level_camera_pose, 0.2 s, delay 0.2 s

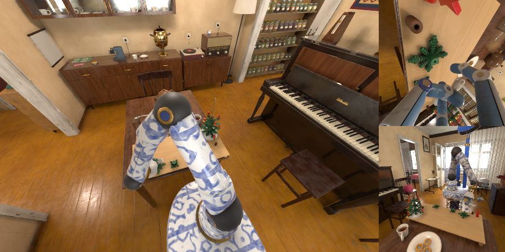R -196 675 339, 4 76 65, 4 -65 76, 38, tips 0 28 102, 23 13 147, -23 14 147. Base. Head -18 47. Camera 778, 0 73 68, 100 0 0
R451669335504576565504435576038t500500500i500500500m500500500 B500500500 E500500

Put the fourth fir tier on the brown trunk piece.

R451671334503577564503436577038t500501500
